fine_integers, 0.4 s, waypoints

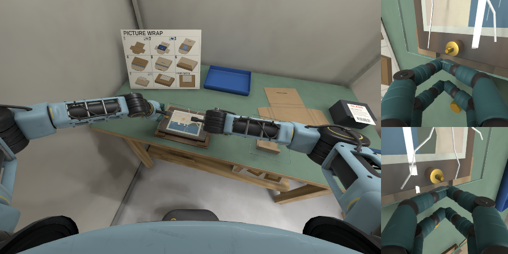R 506 -107 48, 55 -15 -82, 79 -20 57, 0, tips 18 -2 130, 19 6 131, -19 5 131, -19 -4 131. L 575 153 48, 55 -15 -82, -79 21 -57, 0, tips 18 2 129, 19 -7 131, -19 -5 131, -19 4 131. Base. Head 0 55. Camera 126 1 574, 57 0 -82, 0 -100 0
50608,-10742,4766,20659,15966,4945,0,1804,-223,12970,1857,647,13115,-1857,534,13103,-1857,-359,13084,57524,15329,4776,-16377,21370,-6731,0,1812,216,12943,1857,-664,13071,-1857,-465,13103,-1857,426,13079,0,0,0,12,9610

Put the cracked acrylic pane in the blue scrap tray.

50621,-10294,8393,20696,15901,4981,0,1874,2651,10699,1857,-3654,9065,-1857,-3708,9057,-1857,3828,8995,57330,14861,8366,-16421,21338,-6763,0,1839,-2707,10679,1857,3555,9142,-1857,3853,8937,-1857,-3841,8918,-7,13,1,16,9589
